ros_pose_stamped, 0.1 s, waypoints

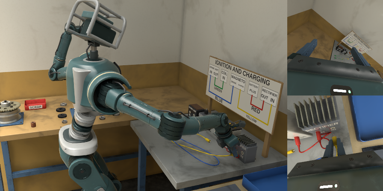R 582 -387 54, 50 1 -86, 0 -100 -1, 13. L 172 416 463, 96 -5 -29, 8 -91 41, 110. Base. Camera -214 -1315 732, 33 88 -34, 94 -34 3
right_pose: {position: {x: 0.5820, y: -0.3866, z: 0.0535}, orientation: {x: -0.965, y: 0.002, z: -0.261, w: 0.004}}
right_gripper: {position: 0.0126}
left_pose: {position: {x: 0.1724, y: 0.4155, z: 0.4629}, orientation: {x: 0.788, y: 0.156, z: 0.577, w: 0.148}}
left_gripper: {position: 0.1100}
base: {forward: 0.0000, left: 0.0000, turn_left: 0.000}

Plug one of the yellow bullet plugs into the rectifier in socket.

right_pose: {position: {x: 0.5973, y: -0.3869, z: 0.0551}, orientation: {x: -0.964, y: 0.001, z: -0.266, w: 0.002}}
right_gripper: {position: 0.0005}
base: {forward: -0.0007, left: -0.0004, turn_left: 0.000}
